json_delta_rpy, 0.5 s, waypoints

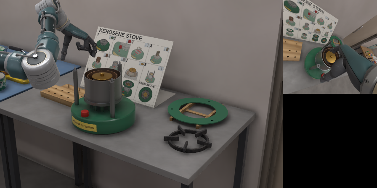R 442 -348 278, 0 -1 -100, 88 -48 0, 96, tips 15 -12 123, 24 106 124, 6 106 125, -10 40 66, -21 39 59. Base. Camera -749 -1493 840, 75 53 -40, 58 -81 1

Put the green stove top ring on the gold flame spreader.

{"arm": {"position": {"x": 0.2, "y": -0.7, "z": -0.2}, "thumb": {"thumb_x": 0.0, "thumb_y": -0.3, "thumb_z": 0.5}, "index": {"index_x": 0.1, "index_y": 0.0, "index_z": 0.2}, "middle": {"middle_x": 0.1, "middle_y": 0.2, "middle_z": 0.0}, "ring": {"ring_x": -0.1, "ring_y": 0.4, "ring_z": -0.2}, "little": {"little_x": 0.3, "little_y": 0.0, "little_z": 0.1}}, "base": {"forward": 20.3, "left": -69.7, "turn_left": 0.0}}
